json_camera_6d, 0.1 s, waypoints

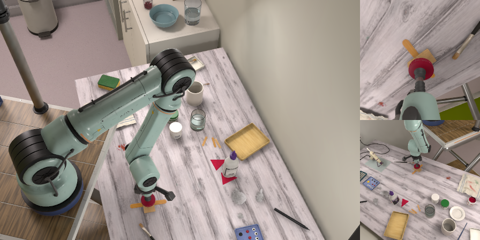R -116 282 1465, -2 58 82, -21 80 -57, 0. Camera 1403, 2 -58 -82
{"arm": {"position": [-0.116, 0.282, 1.465], "rotation": [0.977, 0.183, -0.109, -0.212, 0.795, -0.568], "gripper": 0.000}}

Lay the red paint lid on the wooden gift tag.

{"arm": {"position": [-0.116, 0.290, 1.480], "rotation": [0.977, 0.184, -0.107, -0.212, 0.796, -0.567], "gripper": 0.000}}
